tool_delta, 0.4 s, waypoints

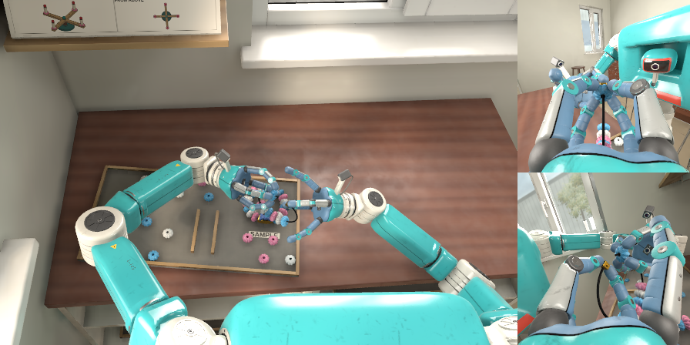R 105 881 530, -91 -35 -21, -41 83 38, 6, tips 0 -9 123, 75 0 122, 0 10 123, -75 0 122. L 64 876 552, 84 -21 -51, -51 -65 -57, 20, tips 0 16 123, 18 0 123, 0 -17 122, -16 0 122. Base. Camera 1080, 3 82 57, 100 -4 0

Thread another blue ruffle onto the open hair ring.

R500500499500500500494t500506497i499500500m500491495r500500500 L499500494492508501485t500496499i494501498m500507496r504500498 B500500500
